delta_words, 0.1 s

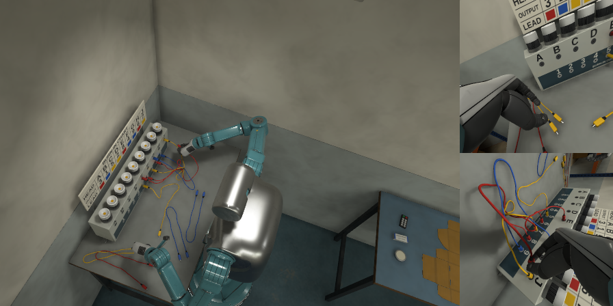R -73 1560 1037, -47 61 63, -62 28 -73, 0, tips 15 36 124, 16 57 125, 7 45 63. L -204 1591 464, 1 95 33, 98 5 -17, 12, tips 15 -28 124, 15 -66 125, 6 -44 74. Base. Camera 1726, 11 83 54, 99 -14 0

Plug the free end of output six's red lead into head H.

R left 37 down 6 near 21 tipaway 2 ccw 12 tipright 1 close 1t505527488i505474487m500500500 L right 0t500500500i499500500m500500500
